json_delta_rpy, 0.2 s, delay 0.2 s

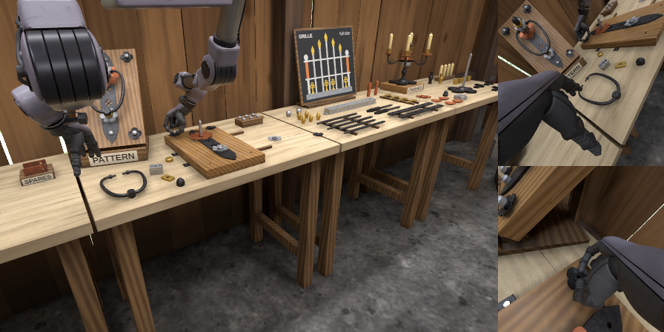R 529 -150 867, -16 20 -97, 88 47 -5, 4, tips 15 32 109, 22 57 110, 5 45 63, -12 43 55, -28 40 51. L 160 220 974, 0 0 -100, -88 48 0, 96, tips 15 12 123, 26 -105 124, 5 -106 125, -16 -106 122, -40 -102 103. Base. Camera -742 254 1323, 77 -47 -43, -53 -85 -3

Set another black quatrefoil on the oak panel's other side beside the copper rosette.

{"right": {"position": {"x": 1.1, "y": 0.2, "z": -0.3}, "rotation": {"roll": 0.5, "pitch": -0.5, "yaw": -2.0}, "grip": 0.00, "middle": {"middle_x": 0.0, "middle_y": 0.0, "middle_z": 1.1}}}
